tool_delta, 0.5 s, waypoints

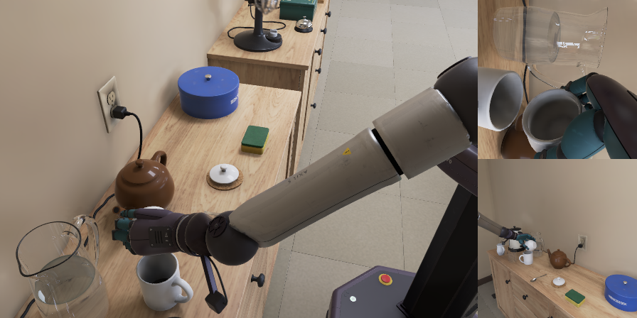R -158 592 498, -20 62 76, -97 -5 -22, 82, tips 16 -1 125, 21 98 127, 4 94 126, -12 93 122, -27 93 108. Camera 750, 0 64 77, 100 0 0

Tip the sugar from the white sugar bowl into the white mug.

R484493509515545517485t501530499i500491502m500490499r500500500l500501499
